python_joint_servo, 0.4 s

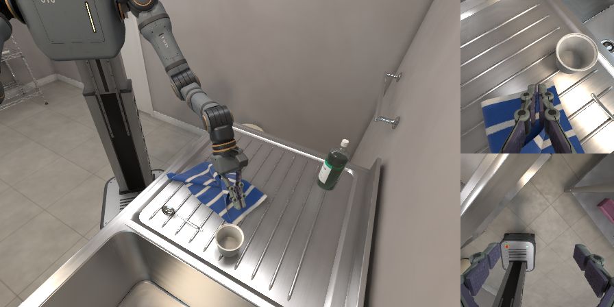R joints 56 0 60 0 -116 0, 642 -216 166, 0 0 -100, 0 -100 0, 106. L joints 29 20 76 13 -70 7, 678 389 58, 56 13 -82, 22 -98 -1, 2. Torso joints 794. Camera 1059 226 601, -71 24 -67, 28 96 5
right.servo_j([0.984, 0.000, 1.040, -0.001, -2.023, -0.001])
right.gripper.move(0.106)
left.servo_j([0.501, 0.354, 1.320, 0.231, -1.227, 0.129])
left.gripper.move(0.002)
torso.move(0.794)

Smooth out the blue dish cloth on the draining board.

left.servo_j([0.479, 0.307, 1.279, 0.092, -1.160, 0.316])
left.gripper.move(0.000)
